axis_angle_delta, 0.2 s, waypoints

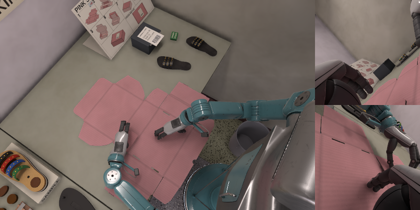R 429 -46 814, 4 2 -100, 70 71 4, 96, tips 15 -15 122, 21 103 125, 4 107 125. L 598 51 840, 31 -60 -73, -33 65 -68, 35, tips 15 -25 124, 21 -74 125, 4 -75 125. Base. Camera 318 219 1818, 22 -32 -92, -85 -53 -1

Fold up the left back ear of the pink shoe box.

right position: -0.1 -0.4 -1.3; rotation: -0.39 0.91 -0.15 1.7; gripper: 6.7; thumb: 0.0 1.9 0.2; index: 0.0 -2.2 0.0; middle: 0.0 -1.6 0.1
left position: -8.1 0.5 1.5; rotation: -0.42 0.88 -0.20 0.3; gripper: 9.6; thumb: 0.3 4.9 -0.6; index: 0.0 -2.6 0.0; middle: 0.0 -2.7 0.0
base: 0.0 0.0 0.0
